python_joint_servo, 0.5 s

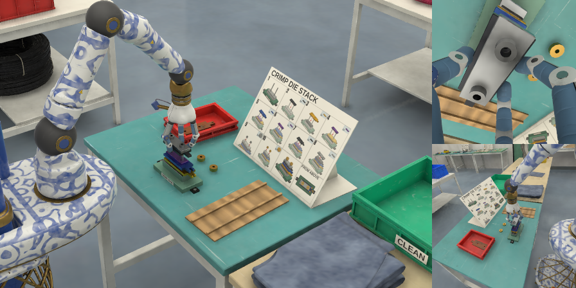R joints 1 25 1 115 -1 41 2, 469 1 125, -1 0 -100, 100 -2 -1, 41, tips 0 -44 149, 18 10 148, -18 11 148. Torso joints 548. Base. Camera -522 -1468 1279, 51 66 -55, 80 -60 1
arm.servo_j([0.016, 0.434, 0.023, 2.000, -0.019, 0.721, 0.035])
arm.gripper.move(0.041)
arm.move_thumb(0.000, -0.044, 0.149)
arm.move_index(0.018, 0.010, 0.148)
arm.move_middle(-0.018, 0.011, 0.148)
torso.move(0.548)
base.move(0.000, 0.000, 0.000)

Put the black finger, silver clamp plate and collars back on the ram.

arm.servo_j([0.015, 0.472, 0.022, 2.005, -0.021, 0.681, 0.036])
arm.gripper.move(0.026)
arm.move_thumb(0.000, -0.021, 0.144)
arm.move_index(0.009, -0.005, 0.141)
arm.move_middle(-0.009, -0.005, 0.141)
